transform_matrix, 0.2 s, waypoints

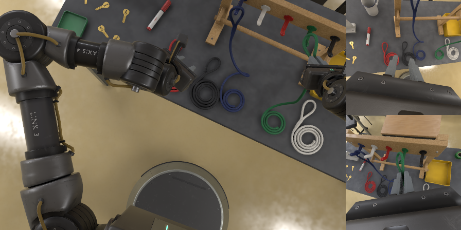R 631 -143 1226, 60 19 -77, 30 -95 0, 6. L 528 170 1164, 47 -21 -86, -39 -92 0, 30. Camera 276 109 2081, 12 5 -99, 34 -94 -1
right matrix: 0.739 0.297 0.605 0.631 0.229 -0.955 0.190 -0.143 0.634 -0.002 -0.773 1.226; gripper: 0.006
left matrix: 0.788 -0.394 0.473 0.528 -0.335 -0.919 -0.207 0.170 0.516 0.005 -0.857 1.164; gripper: 0.030

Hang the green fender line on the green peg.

right matrix: 0.765 0.279 0.581 0.633 0.162 -0.956 0.245 -0.142 0.624 -0.093 -0.776 1.224; gripper: 0.000
left matrix: 0.788 -0.393 0.473 0.528 -0.335 -0.919 -0.207 0.169 0.516 0.005 -0.856 1.164
